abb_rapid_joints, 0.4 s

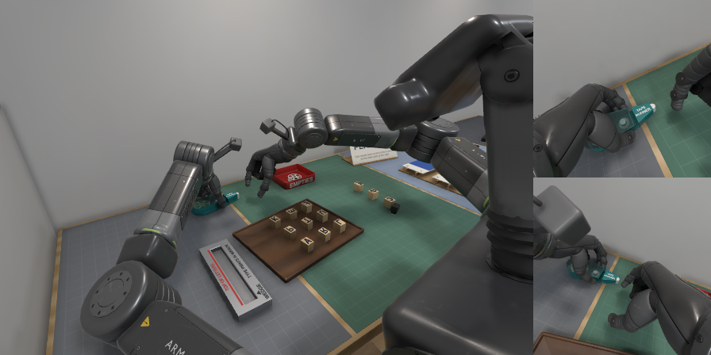R joints 119 34 -88 95 -109 64 -98, 645 -49 62, 5 41 -91, 99 -11 0, 35, tips 15 12 124, 15 81 125, 6 44 74, -10 40 66, -22 39 59. L joints 99 19 -63 70 61 -69 46, 718 26 16, -2 -32 -95, -99 12 -2, 34, tips 17 -22 124, 24 -70 124, 6 -72 124, -10 -43 56, -22 -41 51. Torso joints 100. Base. Camera 88 328 418, 72 -54 -44, -61 -79 -2
T_ROB_R: MoveAbsJ [118.7,33.7,-87.9,95.3,-109.4,64.3,-98.0], vmax, fine, tool0;
T_ROB_R: g_MoveTo 35.1;
T_ROB_R: Set_thumb [14.8,12.3,124.2];
T_ROB_R: Set_index [14.5,81.2,125.2];
T_ROB_R: Set_middle [6.2,43.6,73.9];
T_ROB_R: Set_ring [-9.9,40.2,65.9];
T_ROB_R: Set_little [-21.6,39.4,59.5];
T_ROB_L: MoveAbsJ [99.1,18.8,-63.0,70.3,61.4,-69.4,46.0], vmax, fine, tool0;
T_ROB_L: g_MoveTo 34.2;
T_ROB_L: Set_thumb [17.4,-21.7,123.7];
T_ROB_L: Set_index [24.1,-69.7,124.1];
T_ROB_L: Set_middle [6.4,-72.1,123.6];
T_ROB_L: Set_ring [-10.4,-43.4,56.2];
T_ROB_L: Set_little [-21.8,-41.5,50.7];
Set_torso [100.4];
Set_base [0.0,0.0,0.0];

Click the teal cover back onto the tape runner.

T_ROB_R: MoveAbsJ [119.1,33.6,-87.7,95.2,-109.1,64.5,-98.2], vmax, fine, tool0;
T_ROB_R: g_MoveTo 35.4;
T_ROB_R: Set_thumb [14.9,12.0,124.2];
T_ROB_R: Set_index [14.5,81.4,125.2];
T_ROB_R: Set_middle [6.2,44.0,74.0];
T_ROB_R: Set_ring [-9.9,40.2,66.0];
T_ROB_R: Set_little [-20.9,38.8,59.5];
T_ROB_L: MoveAbsJ [98.7,18.5,-63.6,69.9,61.1,-69.9,46.1], vmax, fine, tool0;
T_ROB_L: g_MoveTo 19.2;
T_ROB_L: Set_thumb [17.8,-52.3,114.2];
T_ROB_L: Set_index [21.7,-56.6,121.1];
T_ROB_L: Set_middle [5.2,-58.3,120.8];
T_ROB_L: Set_ring [-10.6,-43.6,56.2];
T_ROB_L: Set_little [-21.4,-41.5,50.6];
Set_torso [99.0];
Set_base [-0.1,-0.1,0.0];
